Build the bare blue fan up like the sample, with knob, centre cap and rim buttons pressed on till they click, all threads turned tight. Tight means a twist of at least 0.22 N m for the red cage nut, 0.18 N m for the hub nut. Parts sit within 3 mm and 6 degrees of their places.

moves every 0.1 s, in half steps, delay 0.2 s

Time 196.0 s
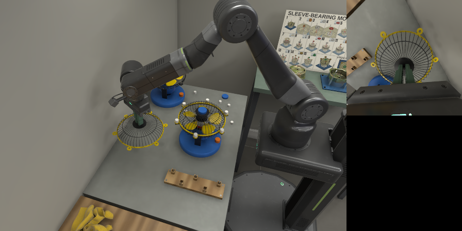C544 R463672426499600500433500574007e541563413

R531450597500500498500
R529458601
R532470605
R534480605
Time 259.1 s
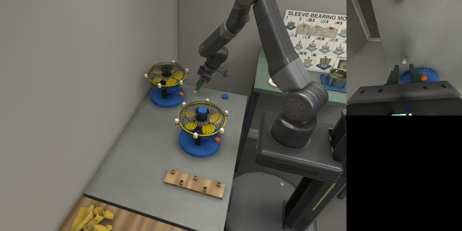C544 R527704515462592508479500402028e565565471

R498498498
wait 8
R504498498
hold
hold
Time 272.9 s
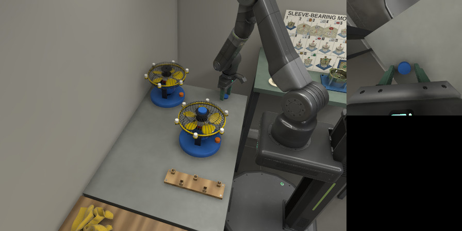C544 R565714506500600500433500426054e567568476

R502498498502500500460
R502498498
R500498498500500502465
hold
R502498498500500500500
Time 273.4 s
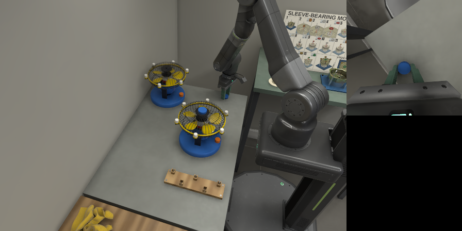C544 R565714506500600500433500426035e567567476

hold
hold
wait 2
R502492498
R498480498
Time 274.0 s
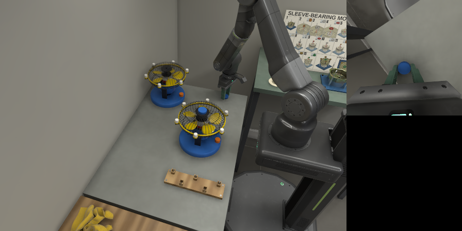C544 R565714506500600500433500426034e567567476

R484456498
R464434498
R442424500
R426424502
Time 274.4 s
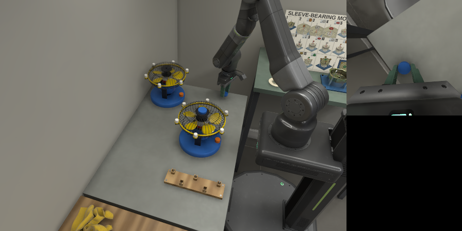C544 R563707506500600500433500426034e569564473

R420424501
R417424499
R418424501
R420424501
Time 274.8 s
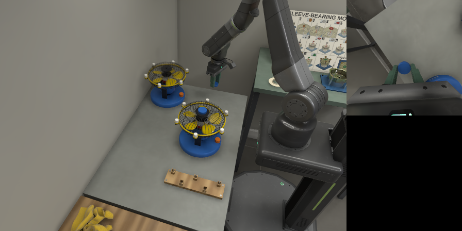C544 R545689507500600500433500426034e569555458

R420422501
R420424501
R418426501
R418428501
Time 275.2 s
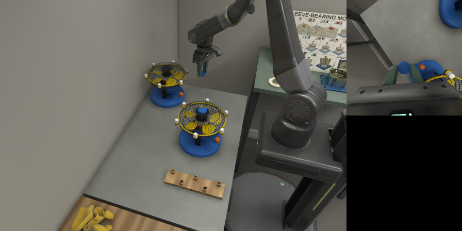C544 R527673507500600500433500426034e568552452

R414434501
R410444502
R405466500
R405488500
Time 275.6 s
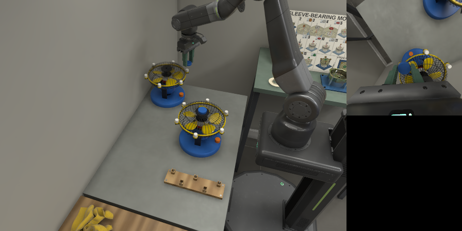C544 R508659508500600500433500426034e563554449

R414500501
R428502502
R456512501
R480520498
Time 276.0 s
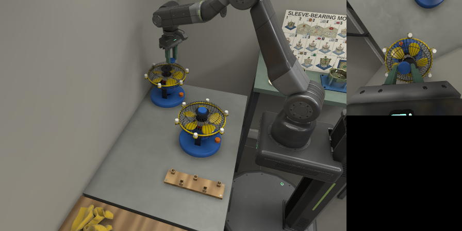C544 R491658508500600500433500426034e555560451

R494516499
hold
hold
hold
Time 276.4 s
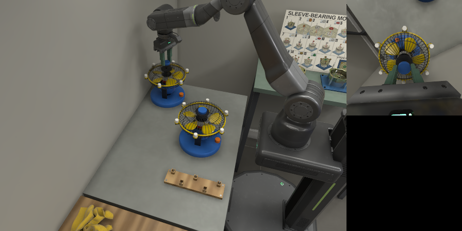C544 R487661508500600500433500426034e550564452

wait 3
R502514498
R504530498
R502530498
R502516498
R502506498
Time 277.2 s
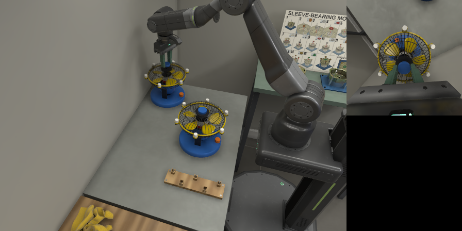C544 R487665508500600500433500426034e549565452

hold
hold
hold
R502498498500500500511
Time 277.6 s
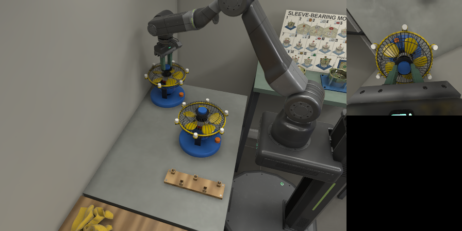C544 R487667508500600500433500426034e549566453

hold
hold
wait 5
R502484498
R502474500
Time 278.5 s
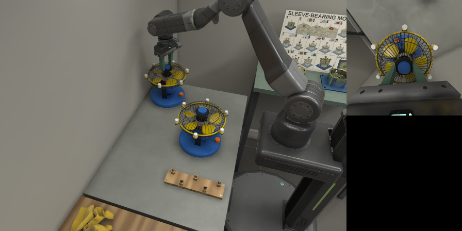C544 R487667508500600500433500426045e549566453

R511478509
R520492518
R523498524
R520500520
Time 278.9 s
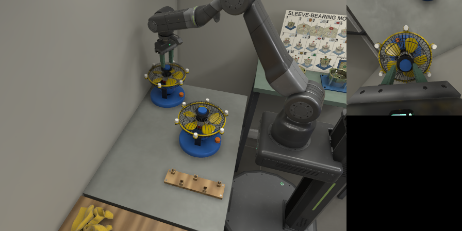C544 R489664510500600500433500426045e550565453

R513506513
R506512501
R502510498
hold
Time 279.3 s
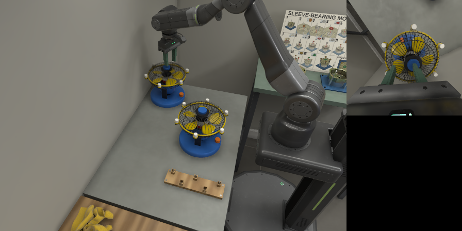C544 R492665513500600500433500426045e551565455

hold
R502508498
R502516498
R502522498
R502528498
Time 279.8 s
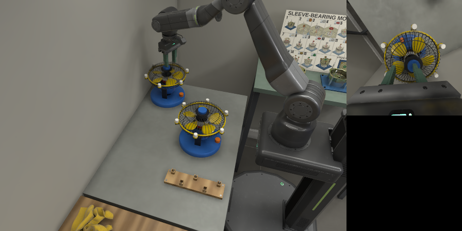C544 R492666513499600500433500426045e551565455

R502528498
hold
hold
R502494498502500496524
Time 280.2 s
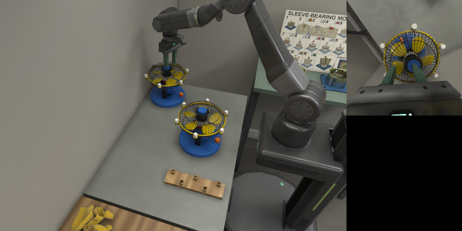C544 R492666513498600499433498426045e551565456

R506462497
R525430491
R552414482
R576420474
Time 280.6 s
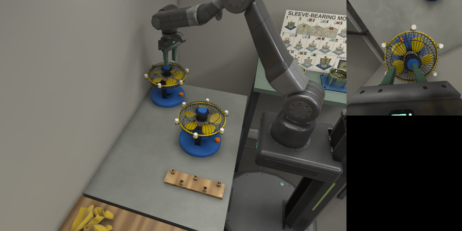C544 R493659513500600499433499426045e554562453

R585432471
R585442471
R576450474
R554464480
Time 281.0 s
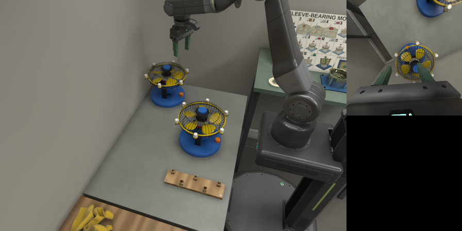C544 R510644507499600500433500426069e569550445

R531480489
R513492494
hold
hold
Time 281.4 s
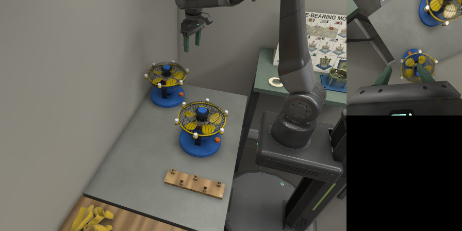C544 R518639505499600500433500426069e576546442

hold
R502498498
hold
hold
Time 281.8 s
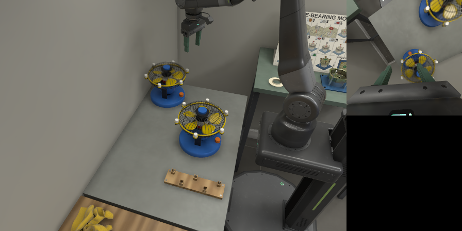C544 R518639505500600500433500426069e576546442

hold
hold
hold
hold
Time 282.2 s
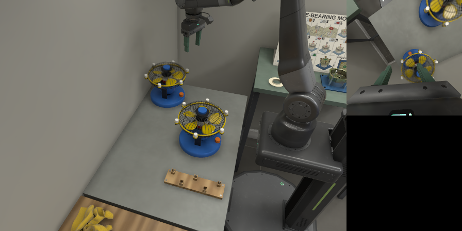C544 R518639505500600500433500426069e576546442

done
